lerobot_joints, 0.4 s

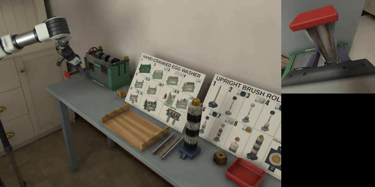R joints 24 110 -113 125 -115 54 -95, 658 250 871, 38 20 -90, -45 89 0, 55. Torso joints 658. Base. Camera 572 -1267 1529, 27 83 -49, 95 -32 0
{"j1.pos": 24.1, "j2.pos": 109.9, "j3.pos": -112.8, "j4.pos": 124.7, "j5.pos": -114.8, "j6.pos": 54.2, "j7.pos": -94.9, "grip.pos": 50, "t1.pos": 658.0, "forward.pos": 0.0, "left.pos": 0.0, "turn_left.pos": 0.0}

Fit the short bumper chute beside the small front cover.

{"j1.pos": 23.5, "j2.pos": 109.8, "j3.pos": -113.1, "j4.pos": 123.4, "j5.pos": -115.4, "j6.pos": 54.1, "j7.pos": -95.4, "grip.pos": 37, "t1.pos": 658.0, "forward.pos": 0.0, "left.pos": -0.1, "turn_left.pos": 0.0}
